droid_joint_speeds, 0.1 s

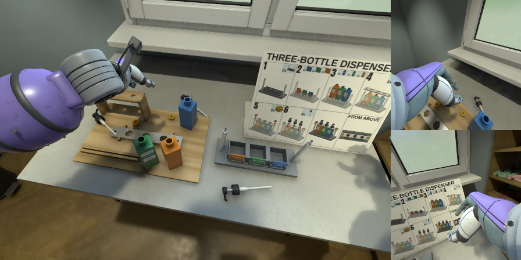R joints 27 21 52 122 44 -94 30, 408 -449 243, 45 45 -77, 71 -70 0, 31, tips 15 15 124, 15 78 125, 6 43 74, -10 40 66. L joints 68 50 -52 125 20 -83 118, 546 158 243, 45 -45 -78, -70 -71 0, 7, tips 15 -31 124, 16 -63 126, 6 -44 74, -10 -40 66. Torso joints 457. Base. Head 3 54. Camera 148 4 573, 58 3 -81, 5 -100 0

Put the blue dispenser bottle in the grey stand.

[0.01, 0.02, 0.00, -0.08, 0.00, 0.03, -0.03, 0.68, 0.000, 0.000, 0.000, 0.000, 0.000, 0.000, 0.000, 0.000, 0.000, 0.000, 0.000, 0.000, 0.03, -0.06, -0.02, -0.03, -0.02, -0.04, -0.01, 0.93, 0.000, 0.000, 0.000, 0.000, 0.000, 0.000, 0.000, 0.000, 0.000, 0.000, 0.000, 0.000, 0.000, 0.010, -0.020, 0.00, 0.00, 0.00]
